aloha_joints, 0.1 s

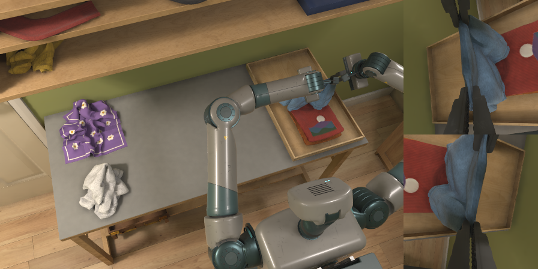R joints 137 69 -120 113 -88 74 132, 609 -432 1020, 50 3 -87, 87 0 50, 5. L joints 115 -10 -94 81 84 -66 2, 609 -294 1019, 47 -34 -81, -86 0 -50, 7. Torso joints 554. Base. Camera -106 368 2191, 47 -14 -87, -30 -95 -1
[2.003, -0.173, -1.642, 1.416, 1.474, -1.154, 0.029, 0.05, 2.396, 1.207, -2.091, 1.968, -1.544, 1.289, 2.297, 0.04, 0.554, 0.000, 0.000, 0.000]

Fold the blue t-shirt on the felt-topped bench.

[1.993, -0.174, -1.663, 1.512, 1.424, -1.148, 0.136, 0.00, 2.390, 1.274, -2.099, 2.066, -1.590, 1.294, 2.338, 0.03, 0.554, 0.000, 0.000, 0.000]
